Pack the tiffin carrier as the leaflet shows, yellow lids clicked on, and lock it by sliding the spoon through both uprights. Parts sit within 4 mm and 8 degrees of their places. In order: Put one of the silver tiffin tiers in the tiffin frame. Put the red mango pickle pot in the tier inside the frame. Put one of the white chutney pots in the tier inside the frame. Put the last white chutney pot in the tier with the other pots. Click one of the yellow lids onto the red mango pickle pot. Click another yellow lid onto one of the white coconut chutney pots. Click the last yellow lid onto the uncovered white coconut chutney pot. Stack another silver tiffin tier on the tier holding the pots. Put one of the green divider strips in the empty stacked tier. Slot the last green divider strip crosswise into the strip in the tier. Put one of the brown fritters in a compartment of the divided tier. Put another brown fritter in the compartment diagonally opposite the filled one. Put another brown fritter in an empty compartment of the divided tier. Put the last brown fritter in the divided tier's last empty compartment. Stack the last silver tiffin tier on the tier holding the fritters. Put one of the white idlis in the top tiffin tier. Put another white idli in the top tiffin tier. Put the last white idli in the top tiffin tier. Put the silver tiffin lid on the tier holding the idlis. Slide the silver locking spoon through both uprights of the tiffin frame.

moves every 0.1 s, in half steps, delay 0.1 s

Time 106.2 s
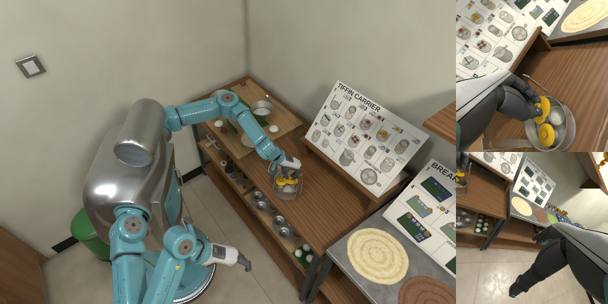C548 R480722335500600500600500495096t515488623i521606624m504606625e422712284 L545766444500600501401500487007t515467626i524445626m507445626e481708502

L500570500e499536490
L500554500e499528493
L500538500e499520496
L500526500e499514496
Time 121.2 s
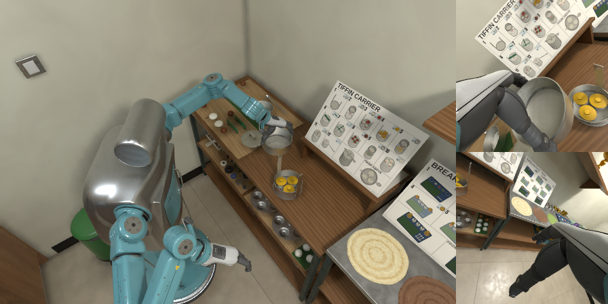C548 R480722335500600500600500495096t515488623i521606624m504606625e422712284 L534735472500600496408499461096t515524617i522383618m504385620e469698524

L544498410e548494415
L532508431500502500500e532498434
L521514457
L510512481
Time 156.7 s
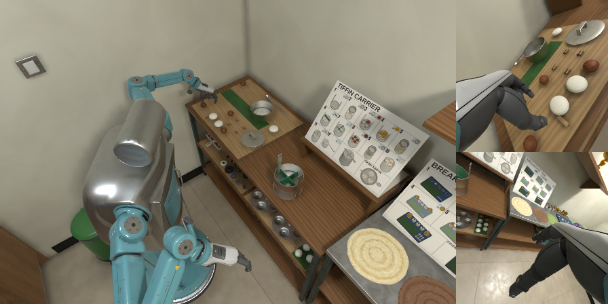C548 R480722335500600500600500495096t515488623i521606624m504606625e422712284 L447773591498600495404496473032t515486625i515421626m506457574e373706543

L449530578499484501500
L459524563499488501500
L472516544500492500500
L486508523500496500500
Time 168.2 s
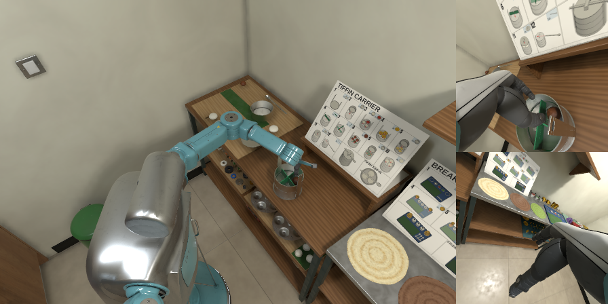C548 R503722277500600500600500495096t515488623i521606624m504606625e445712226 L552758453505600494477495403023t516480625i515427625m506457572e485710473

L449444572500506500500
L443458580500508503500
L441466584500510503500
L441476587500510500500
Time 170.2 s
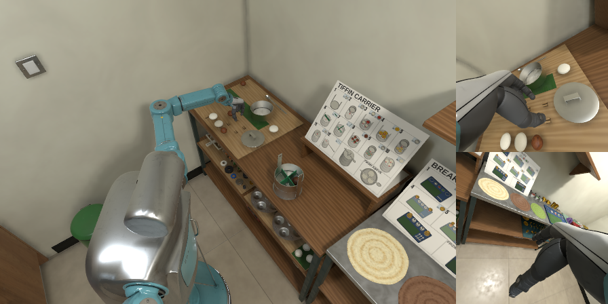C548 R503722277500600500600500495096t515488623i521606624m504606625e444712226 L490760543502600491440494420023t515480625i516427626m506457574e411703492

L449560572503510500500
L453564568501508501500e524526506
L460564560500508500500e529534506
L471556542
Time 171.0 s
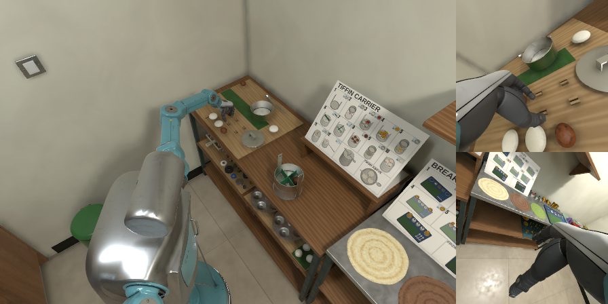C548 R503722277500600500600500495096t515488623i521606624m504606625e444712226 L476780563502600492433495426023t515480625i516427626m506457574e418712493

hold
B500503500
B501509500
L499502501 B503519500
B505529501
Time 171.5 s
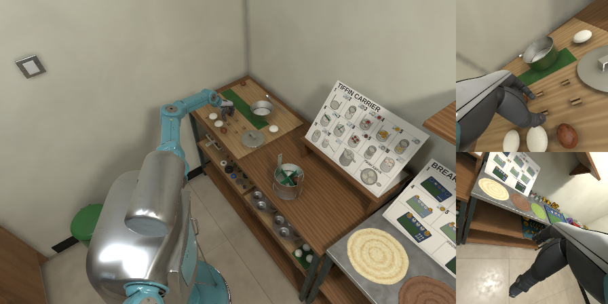C548 R503722279500600500600500495096t515488623i521606624m504606625e444712228 L476780564501600492433495426023t515480625i516427626m506457574e418712495

B506538501
B507546501
B508552501
B509558501
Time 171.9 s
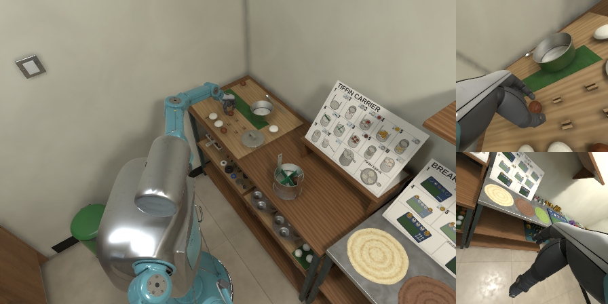C548 R506722295500600500600500495096t515488623i521606624m504606625e448712244 L479780580501600492433495426023t515480625i516427626m506457574e421712511

B510562501
B511565501
B511566501
B510566501
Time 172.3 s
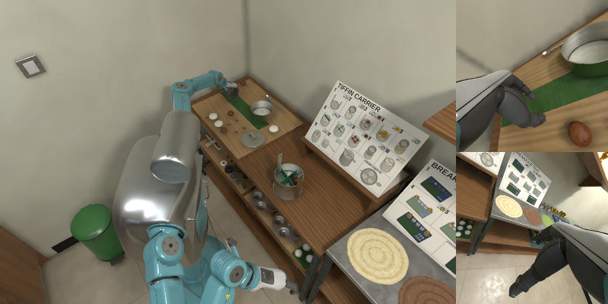C548 R512722322500600500600500496096t515488623i521606624m504606625e454712270 L484780607501600492433495426023t515480625i516427626m506457574e426712538

B510564501
B510561501
B509557501
B508551501
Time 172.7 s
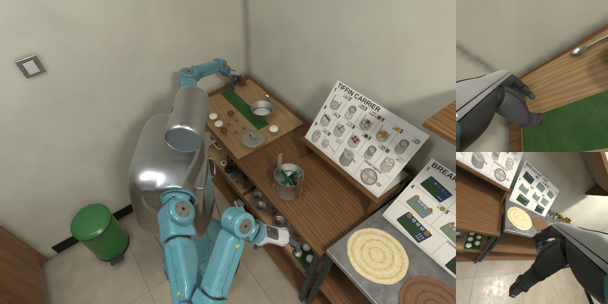C548 R518722351500600500600500496096t515488623i521606624m504606625e460712299 L489780636501600492434495425023t515480625i516427626m506457574e432712566

B507544501
B505535501
B504526501
B503517500
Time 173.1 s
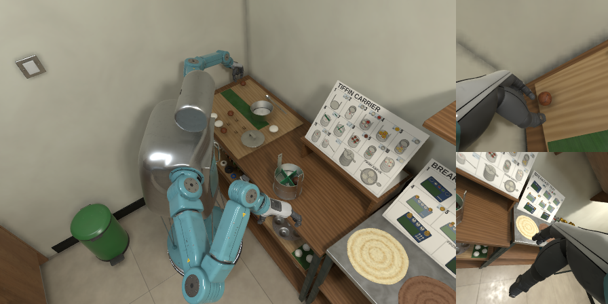C548 R523722371500600500600500496096t515488623i521606624m504606625e465712319 L492781656501600492434495425023t515480625i516427626m506457574e435712586

B501508500
hold
hold
hold
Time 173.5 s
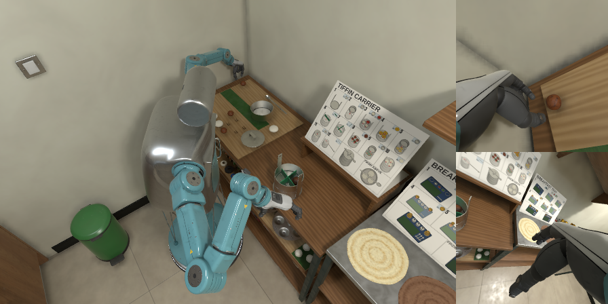C548 R523722376500600500600500496096t515488623i521606624m504606625e466712324 L493780661502600492434495425023t515480625i516427626m506457574e436712591

hold
hold
hold
L509500495t500501500i500499500
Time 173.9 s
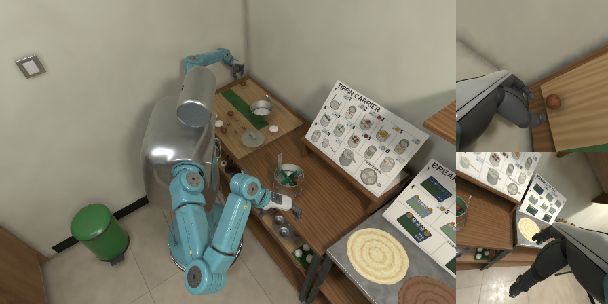C548 R523722376500600500600500496096t515488623i521606624m504606625e465712323 L493780660502600492434495425023t515480625i516427626m506457574e436712590

L520500490500502500500t500506500i500494500
L525498489
L520498490
hold
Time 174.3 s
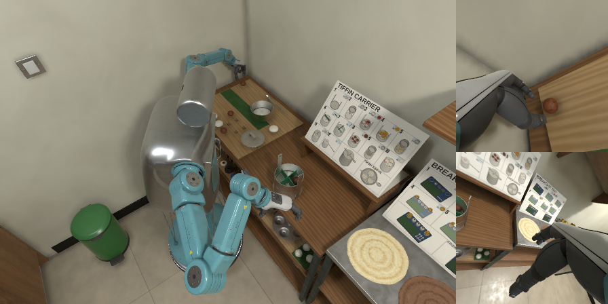C548 R523722376500600500600500496096t515488623i521606624m504606625e465712324 L496780659502600492433495426029t515484625i516423626m506457574e437711591

L504500499
hold
hold
hold
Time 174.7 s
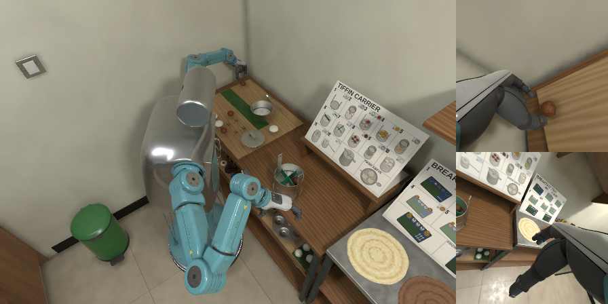C548 R523722376500600500600500496096t515488623i521606624m504606625e465712324 L497780658501600492433495426031t515485625i515421626m506457574e437711591

hold
L499500499
hold
L499500499
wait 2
L506518495499502501500
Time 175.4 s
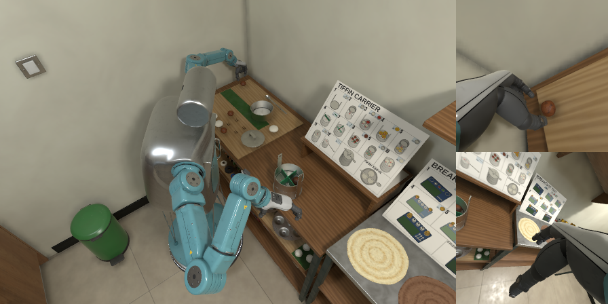C548 R523722376500600500600500496096t515488623i521606624m504606625e465712324 L497780658501600492433495426031t515485625i515421626m506457574e437711591

L510534491
L512538492
L504536496
L501530499
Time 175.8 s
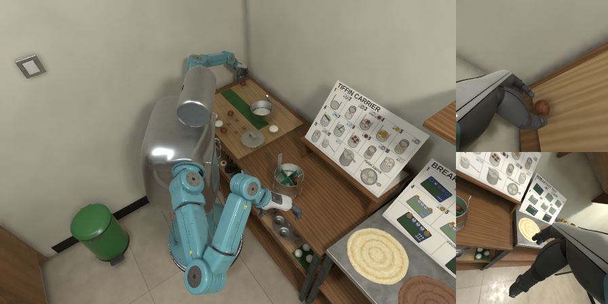C548 R523722376500600500600500496096t515488623i521606624m504606625e465712324 L499786657501600491433494426031t515485625i515421626m506457574e439712591

L500524500
L500514500
hold
hold
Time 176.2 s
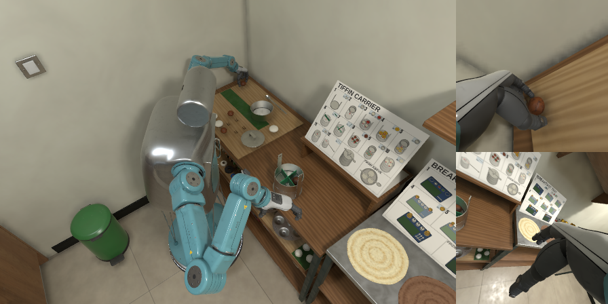C548 R523722376500600500600500496096t515488623i521606624m504606625e465712324 L499791656501600491433494426031t515485625i515421626m506457574e442713591

hold
Lt500492500i500506500
Lt500487500i500511500
Lt500486500i500512500
Lt500488500i500513500
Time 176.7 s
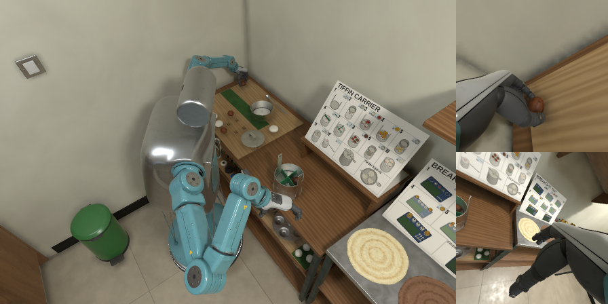C548 R523722376500600500600500496096t515488623i521606624m504606625e465712324 L499791656501600491433494426019t515477625i515428626m506457574e442713591

Lt500498499i500504499m500500499
Lt500496498i501505498m500500497
L500496500
L501484499t500490498i500509498m500500497
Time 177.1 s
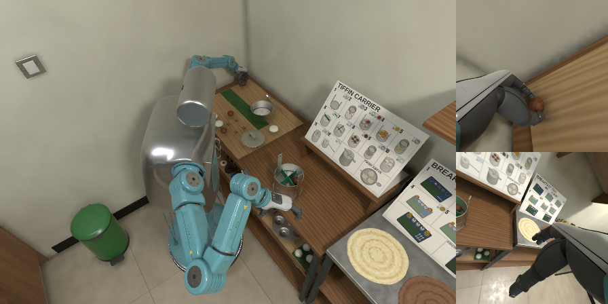C548 R523722376500600500600500496096t515488623i521606624m504606625e465712324 L499791656501600491433494426018t515476625i515430626m506457572e442713591

L503468489500502500500m500500497
L509450471500506500500
L513440448500512500500i501508499m500500497
L520438426500520500500
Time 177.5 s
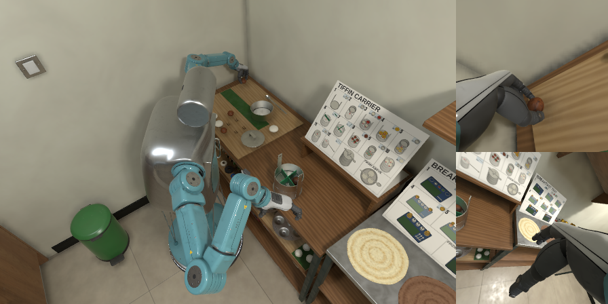C548 R523722376500600500600500496096t515488623i521606624m504606625e465712324 L500783652501600492430494429016t515475624i514431625m506456569e437710591

L524444412500528500500e447488486
L524452404500532500500e457494488
L524458401499534501500e465494488
L524462398497536500500e472494490
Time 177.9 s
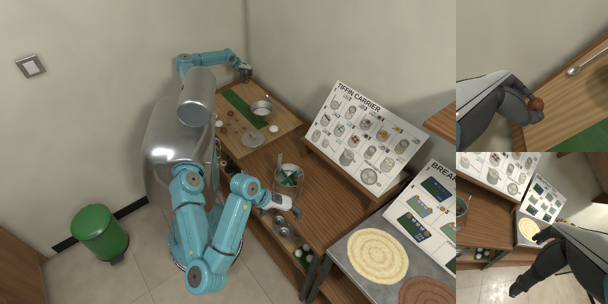C548 R523722376500600500600500496096t515488623i521606624m504606625e466712324 L505771633499600493417495444015t515474624i515432626m506456567e426707588

L526466397497536500500e479496492
L524470398497538500500e488496495
L524472401497538500500e492500497
L523474402497540500500e500498500
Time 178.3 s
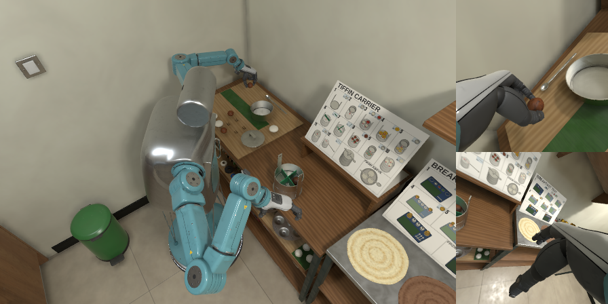C548 R523722376500600500600500496096t515488623i521606624m504606625e465712324 L510764612496600493405494468014t515474624i515432626m506457567e421705586

L523478405497540500500e504500502
L521480406499538501500e512502505
L521478409499538501500e514502506
L518480412497538500500e517500507
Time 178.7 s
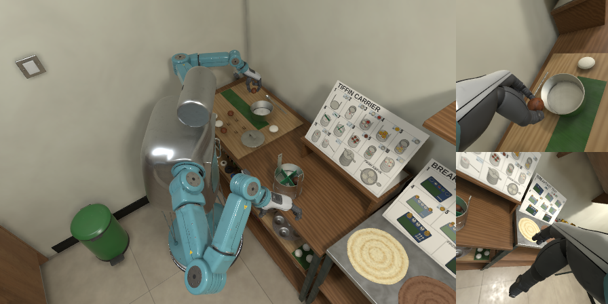C548 R523722376500600500600500496096t515488623i521606624m504606625e465712324 L514759592494600495400494496014t515474624i515432626m506457567e421705586

L518482412497538500500e524502508
L518484412499538501500
L518482415500538500500
L515484414500538500500
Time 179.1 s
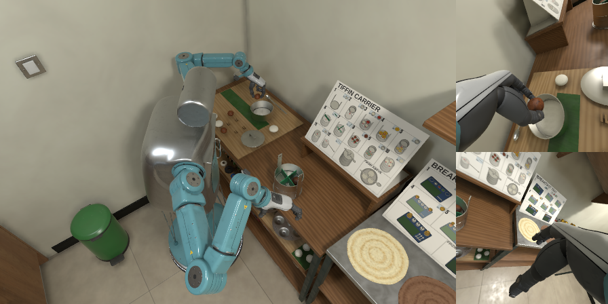C548 R523722376500600500600500496096t515488623i521606624m504606625e466712324 L518755573493600496403494524014t515474624i515432626m506457567e426705588

L518486415497538500500
L518486415497538500500
L516486413500538500500
L516486413500538500500
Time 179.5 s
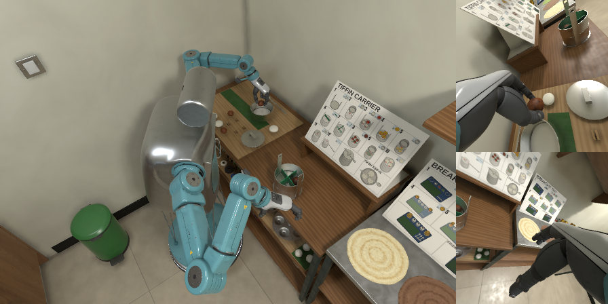C548 R523722376500600500600500496096t515488623i521606624m504606625e466712324 L522752555492600498414494550014t515474624i515432626m506457567e436704591

L516488413499538501500
L516488413499538501500
L515488412500538500500t499494499m500499499
L515490412499538499500
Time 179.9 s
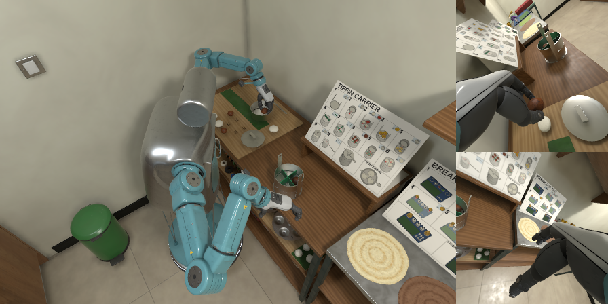C548 R523722376500600500600500496096t515488623i521606624m504606625e466712324 L525749536491600500431493572014t515474624i515432626m506456567e451704592

L514490410497538500500
L515490409499536501500e595488483
L515490406500536500500e598486472
L515490406499538499500e597490465
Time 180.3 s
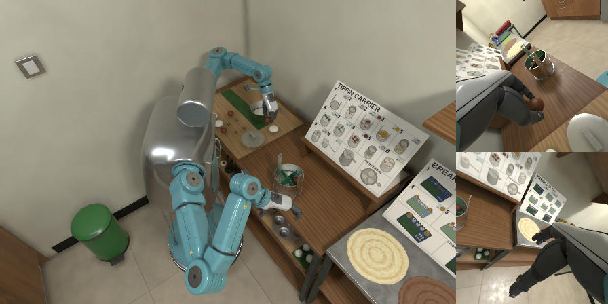C548 R523722376500600500600500496096t515488623i521606624m504606625e466712324 L528747517491600503454494588015t514474625i515432626m506456566e471703590

L514494402500538500500e602492452
L514492399500538500500e603488441
L515492396499538499500
L515494393497536500500
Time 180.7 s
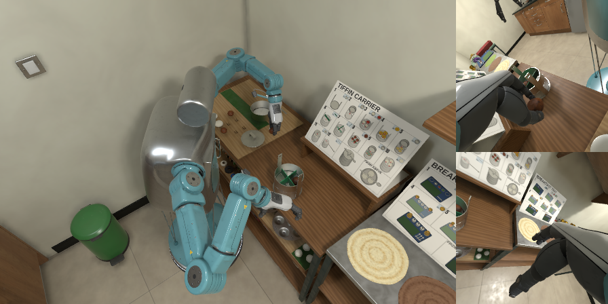C548 R523722376500600500600500496096t515488623i521606624m504606625e466712324 L531745496492600505481493598015t514474625i515432626m506456566e493700580

L515496390499534501500
L515496390500532500500
L512496393499532499500e568494405
L510498397499528499500e557494404
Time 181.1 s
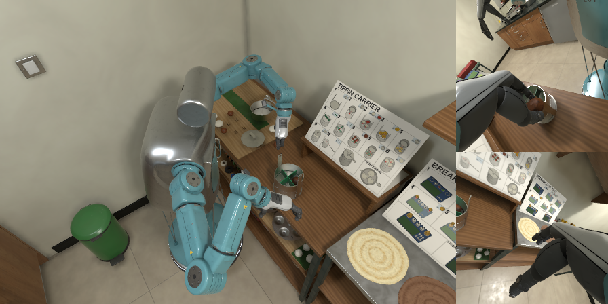C548 R523722376500600500600500496096t515488623i521606624m504606625e466712324 L534744472493600507506494600015t514474625i515432626m506456566e512700561

L509500411499522499500e543500413
L508500431499516499500e530504431
L505500458499510499500e515502460
hold
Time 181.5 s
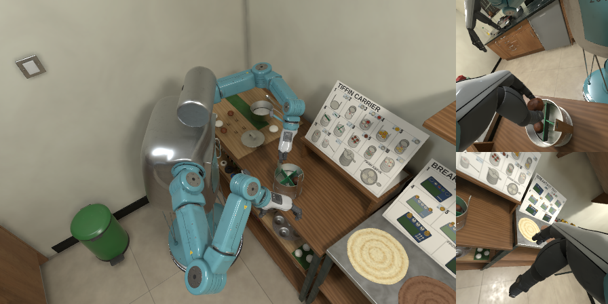C548 R523722376500600500600500496096t515488623i521606624m504606625e466712324 L536744455495600507521494597015t514474625i515432626m506456566e522699542

hold
hold
hold
L499524499
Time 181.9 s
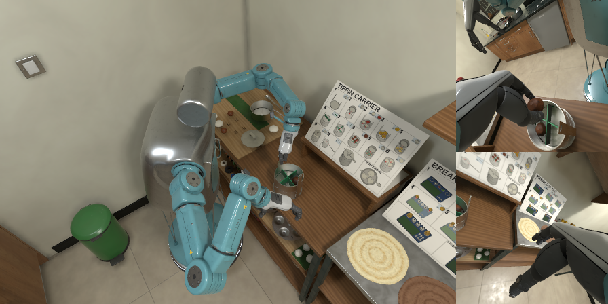C548 R523722376500600500600500496096t515488623i521606624m504606625e466712324 L536744454495600507522494597015t514474625i515432626m506456566e522699540

L496550498499500501500
L496572498
L497580500e498538504
L499582501e499536501
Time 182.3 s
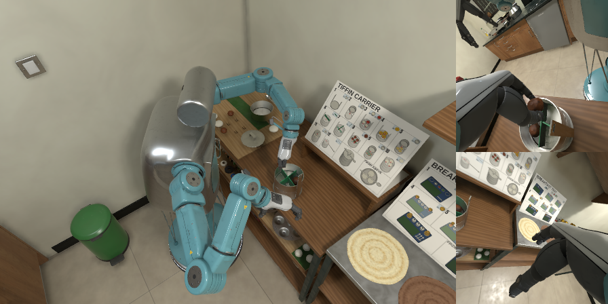C548 R523722376500600500600500496096t515488623i521606624m504606625e465712324 L536756454494600506522495597015t514474625i515432626m506456566e523705540

L499578501e497536500
L500564500
L500546500
L500534500t501494499
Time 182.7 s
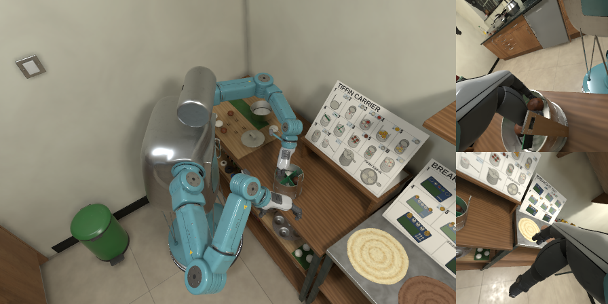C548 R523722376500600500600500496096t515488623i521606624m504606625e465712324 L536771454494600506522495597015t514474625i515432626m506456566e522712540

L500526500
L501520499
L504518499
L504518499
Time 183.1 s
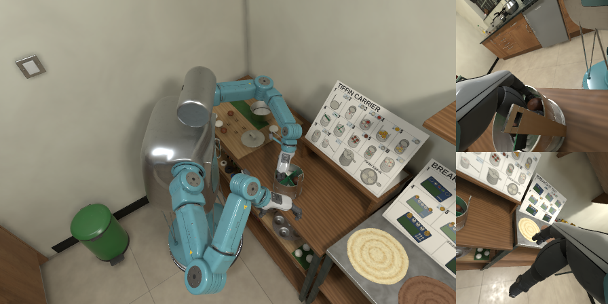C548 R523722376500600500600500496096t515488623i521606624m504606625e465712324 L536776454495600506522495597015t515474625i515432626m506456566e522716540

L504516499
L503510500
hold
hold
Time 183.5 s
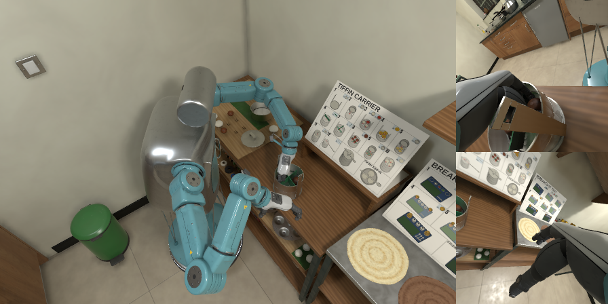C548 R523722376500600500600500496096t515488623i521606624m504606625e465712324 L536779454495600506522495597015t515474625i515432626m506456566e522718539

hold
Lt500497499i500504499
L500498500t500499500i500501500
Lt500501500i500499500
Lt500501500i500498500
Lt500502500i500498500
Lt500503500i500497500
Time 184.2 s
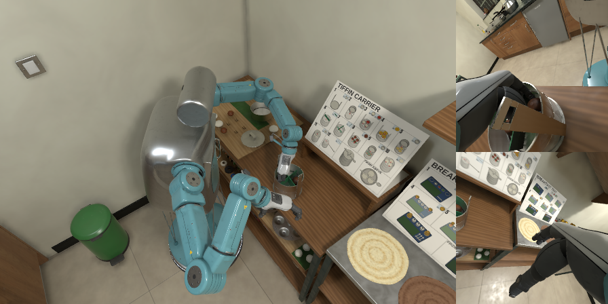C548 R523722376500600500600500496096t515488623i521606624m504606625e465712324 L536779454495600506522495597018t514476625i515431626m506456566e522718539

Lt500503500
hold
hold
hold
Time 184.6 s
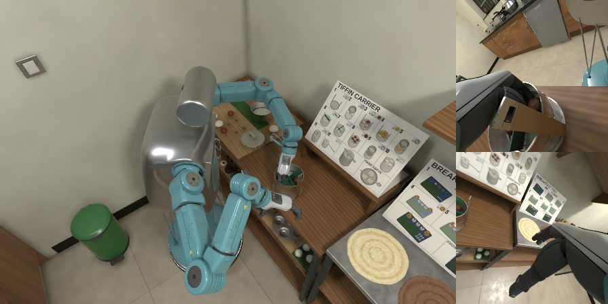C548 R523722376500600500600500496096t515488623i521606624m504606625e465712324 L536779454495600506522495597022t514479625i515428626m506456566e522718539

L500498500i500499500
L500494500
L500484500
L500472500
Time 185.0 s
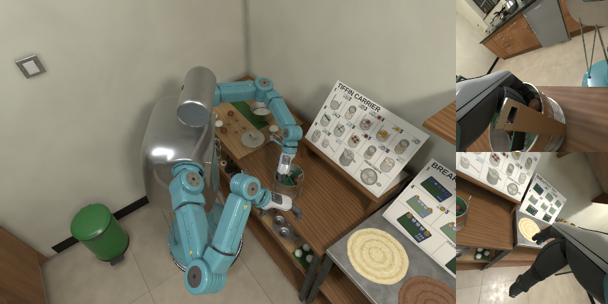C548 R523722376500600500600500496096t515488623i521606624m504606625e465712324 L536778454495600506522495597023t514479625i514427626m506456566e522717539

L510468499497500497500t500499500i500501500m500501503
L527468495491500492500t501499500m500501505
L537478494488500489500m500500506e500492503
L539490495488500489500i501501500m500500504
